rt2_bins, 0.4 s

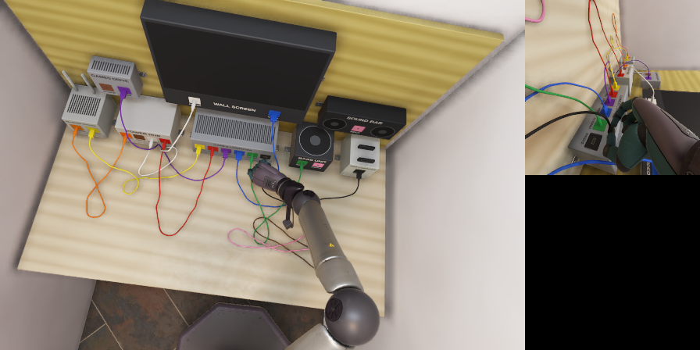R 698 12 115, 73 1 -68, 2 100 3, 4, tips 18 33 106, 20 59 108, 6 46 62, -10 43 55, -22 42 50. Base. Camera 313 88 1158, 33 -7 -94, 11 -99 11

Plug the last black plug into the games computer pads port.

0 133 127 127 128 128 128 255 128 128 128 128 128 128 128 128 128 128 128 128 128 128 128 128 128 128
